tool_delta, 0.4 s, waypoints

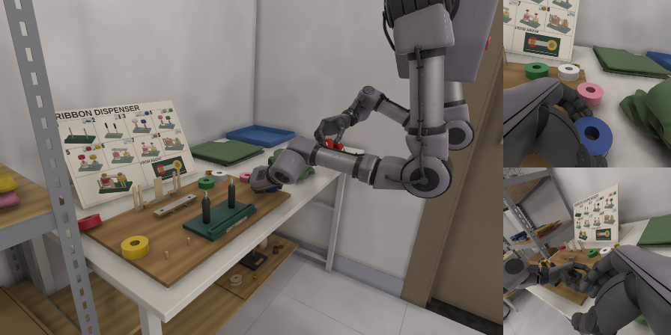R 279 262 993, -22 50 -84, -97 0 25, 29, tips 15 25 125, 22 69 126, 5 69 125, -13 70 122, -33 70 109. L 71 404 914, 29 71 64, 91 0 -42, 56, tips 15 -11 124, 24 -81 125, 5 -81 125, -11 -40 66, -27 -38 60. Base. Camera 437, 1 35 94, 100 -3 0

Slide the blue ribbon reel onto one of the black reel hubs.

R500500500t500500500i500500500m500499500r500500500l500500500 L502500498500500500485t500495500i500502500m500502500r500500500l500500499 B500500500
